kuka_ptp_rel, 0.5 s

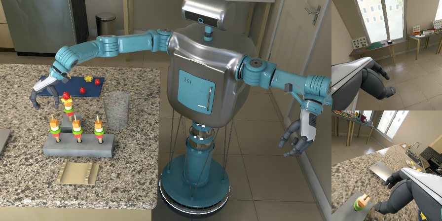R joints 103 28 -75 47 51 -84 67, 708 -352 201, 10 10 -99, 66 -75 0, 56, tips 15 11 125, 21 82 126, 4 82 126. L joints 84 95 -44 104 84 -77 63, 456 509 291, 34 -37 -87, -73 -68 0, 14, tips 15 -27 124, 15 -67 125, 7 -44 74. Torso joints 300. Base. Camera 1266 604 991, -65 -44 -62, -59 81 4

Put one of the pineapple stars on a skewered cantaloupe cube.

R: PTP_REL {A1 -3.40, A2 19.79, A3 1.21, A4 13.23, A5 7.78, A6 6.96, A7 -14.52}
R: GRIP(56.5)
L: PTP_REL {A1 -0.03, A2 0.00, A3 -0.03, A4 -0.08, A5 0.01, A6 0.06, A7 -0.06}
L: GRIP(14.4)
